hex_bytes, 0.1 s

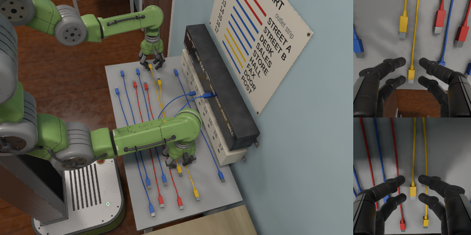R 91 880 381, 0 100 0, 96 0 28, 21, tips 18 -19 146, 18 18 147, -18 19 146, -18 -19 147. L -29 880 841, 0 100 -1, -96 0 -29, 21, tips 18 19 146, 18 -19 147, -18 -19 146, -18 19 146. Base. Camera 925, 8 84 54, 100 -10 0

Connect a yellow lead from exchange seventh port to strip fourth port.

800800800800800800D4C800800800800800800800800800800800800800800800800800800D39800800800800800800800800800800800800800800800
